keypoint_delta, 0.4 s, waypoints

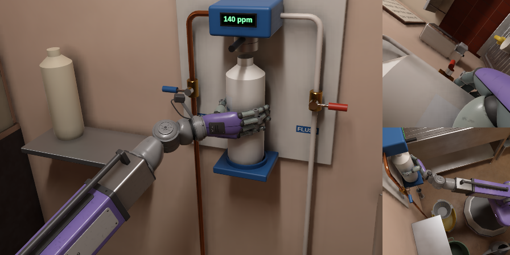R 118 459 1069, 62 -11 78, 78 -1 -62, 93, tips 15 -14 120, 21 110 115, 3 107 122, -13 111 116, -29 109 93. Camera 644, -3 44 90, 100 6 0

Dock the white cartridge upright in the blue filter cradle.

R491500490504499497497499502t500493496i500506497m500509495r501506496l500502498
